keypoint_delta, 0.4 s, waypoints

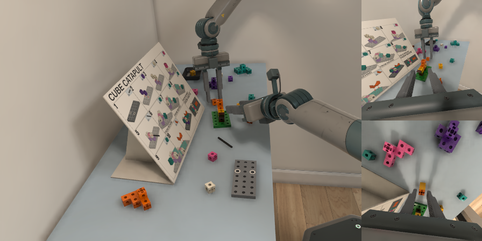R 76 551 1066, 4 98 -19, 99 0 16, 34. L 130 487 867, -42 41 81, 89 0 46, 42. Base. Camera 584, -5 51 86, 100 10 0

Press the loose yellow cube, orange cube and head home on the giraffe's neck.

R501511498499501501499501500 L500500500 B500500500
